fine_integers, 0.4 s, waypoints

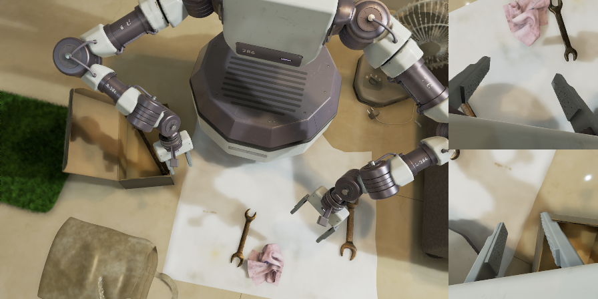R 397 -201 150, 24 19 -95, 65 -76 2, 54. L 473 240 145, 38 -27 -88, -59 -81 0, 104. Camera 740 37 1233, -38 -10 -92, -26 97 0
39696,-20102,15002,-28211,-10539,-4578,5444,47333,24021,14493,27703,-8970,6953,10400

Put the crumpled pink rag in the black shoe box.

45657,-8905,14036,-27955,-9742,-5966,6133,47331,24027,14462,27700,-8973,6960,10400
